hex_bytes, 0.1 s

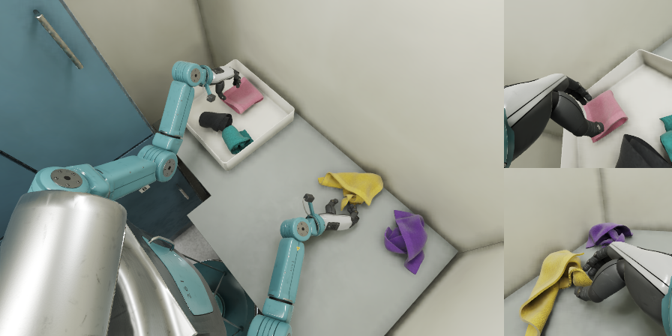R 236 912 290, 36 59 72, 89 0 -45, 36, tips 15 21 124, 21 72 125, 4 72 125. L -135 807 698, 9 99 10, -68 13 -72, 52, tips 15 -13 124, 21 -80 125, 4 -81 125. Base. Camera 1744, -6 90 43, 100 7 0

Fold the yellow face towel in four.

8008008008008008009F980080080080080080080080080080080080080080080073B800800800800800800800800800800800800
